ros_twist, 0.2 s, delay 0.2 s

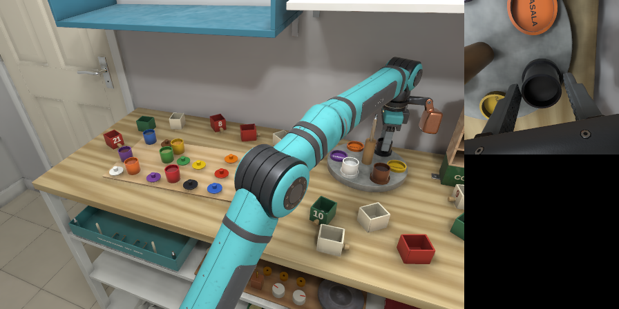R 747 -628 64, 0 1 -100, 97 -23 0, 54. Camera -154 -244 641, 82 10 -57, 8 -100 -6

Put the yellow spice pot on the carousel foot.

twist: {linear: {x: 0.072, y: 0.180, z: 0.020}, angular: {x: 0.00, y: 0.00, z: 0.32}}
gripper: {position: 0.054}
